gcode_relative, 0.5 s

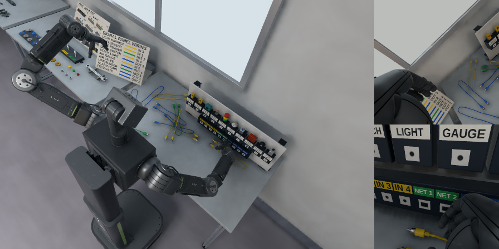R 647 -204 59, 2 64 -77, 100 -4 0, 17, tips 14 19 90, 14 60 92, 5 37 63, -8 34 56, -18 33 51. L 290 445 587, 0 0 -100, -100 0 0, 81, tips 13 10 103, 18 -89 104, 3 -90 105, -11 -90 102, -24 -88 86. Base. Camera -248 -485 1390, 52 32 -79, 65 -75 13

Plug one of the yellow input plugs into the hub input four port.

T1 G91 G1 X0.1 Y1.0 Z-12.2 A-1.1 B0.1 C0.8 S16.7
T2 G91 G1 X-0.3 Y0.3 Z0.0
